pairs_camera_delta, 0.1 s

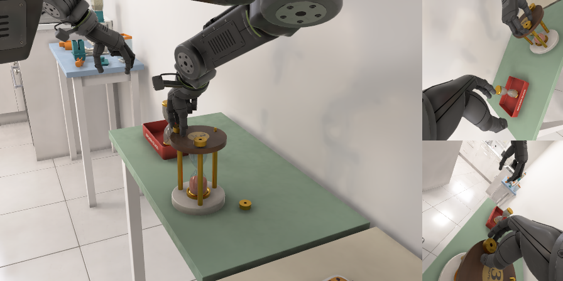R -68 -28 908, -1 91 41, -36 -39 85, 33, tips 12 16 104, 20 62 105, 5 62 105, -9 34 50, -18 34 45. L -240 -178 1054, -4 73 69, -100 3 -9, 50, tips 13 -7 105, 20 -71 106, 5 -70 105, -8 -34 56, -18 -32 50. Base. Camera 533, 1 -91 -42

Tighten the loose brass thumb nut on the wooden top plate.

R: position x=+1 y=-1 z=+0 rotation rx=+0.4 ry=-15.7 rz=-6.9 grip=+1 thumb thumb_x=+0 thumb_y=-1 thumb_z=+0 index index_x=+0 index_y=+0 index_z=+0 middle middle_x=+0 middle_y=+0 middle_z=+0 ring ring_x=+0 ring_y=-1 ring_z=+4 little little_x=+1 little_y=-1 little_z=+4 | L: position x=-1 y=+0 z=+0 grip=+1 thumb thumb_x=+0 thumb_y=+0 thumb_z=+0 index index_x=+0 index_y=+1 index_z=+0 middle middle_x=+0 middle_y=+1 middle_z=+0 ring ring_x=+0 ring_y=+0 ring_z=+0 little little_x=+0 little_y=+0 little_z=+0 | base forward=+0 left=+0 turn_left=+0.0
